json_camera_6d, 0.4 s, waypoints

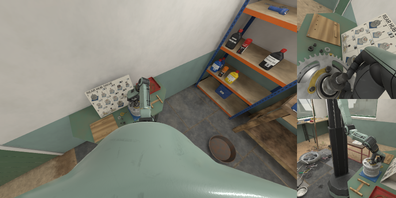R -135 20 989, 9 52 85, -100 8 6, 0, tips 22 42 129, 24 69 131, 8 54 77, -13 51 69. Base. Head -3 58. Camera 992, 0 -53 -85
{"arm": {"position": [-0.135, 0.020, 0.989], "rotation": [0.035, 0.848, -0.528, -0.995, 0.078, 0.059], "gripper": 0.000, "thumb": [0.022, 0.042, 0.129], "index": [0.024, 0.069, 0.131], "middle": [0.008, 0.054, 0.077], "ring": [-0.013, 0.051, 0.069]}, "base": [0.000, 0.000, 0.000], "head": [-0.055, 1.013]}

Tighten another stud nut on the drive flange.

{"arm": {"position": [-0.136, 0.020, 0.986], "rotation": [0.516, 0.728, -0.451, -0.853, 0.485, -0.194], "gripper": 0.004, "thumb": [0.022, 0.040, 0.129], "index": [0.024, 0.071, 0.131], "middle": [0.008, 0.054, 0.078], "ring": [-0.013, 0.050, 0.070]}, "base": [0.000, 0.000, 0.000], "head": [-0.054, 1.013]}
